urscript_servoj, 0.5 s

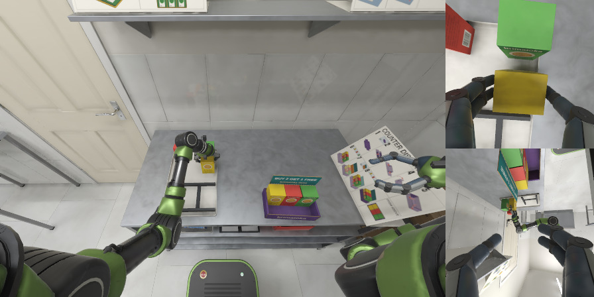R joints 69 29 109 85 -109 -160, 377 -493 1235, 26 83 -49, -96 23 -12, 60, tips 0 -39 145, 12 38 147, -12 38 147. L joints -8 20 91 37 -89 100, 635 83 949, 26 0 -96, 1 -100 0, 71, tips 0 44 145, 12 -44 147, -12 -44 147. Torso joints 677. Base. Head 0 50. Camera 110 -2 1678, 64 0 -77, 0 -100 0
servoj([1.2074, 0.5002, 1.9106, 1.4874, -1.9059, -2.7876]) # right
rq_move(134) # right
set_thumb([0.000, -0.039, 0.145]) # right
set_index([0.012, 0.038, 0.147]) # right
set_middle([-0.012, 0.038, 0.147]) # right
servoj([-0.1336, 0.3487, 1.5842, 0.6544, -1.5568, 1.7368]) # left
rq_move(111) # left
set_thumb([0.000, 0.044, 0.145]) # left
set_index([0.012, -0.044, 0.147]) # left
set_middle([-0.012, -0.044, 0.147]) # left
set_torso([0.677])
set_base([0.000, 0.000, 0.0000])
set_head([-0.0004, 0.8798])

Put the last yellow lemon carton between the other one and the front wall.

servoj([-0.1426, 0.3569, 1.6654, 0.6482, -1.6150, 1.7956]) # left
rq_move(152) # left
set_thumb([0.000, 0.025, 0.143]) # left
set_index([0.012, -0.029, 0.146]) # left
set_middle([-0.012, -0.028, 0.146]) # left
set_base([0.000, 0.000, 0.0004])
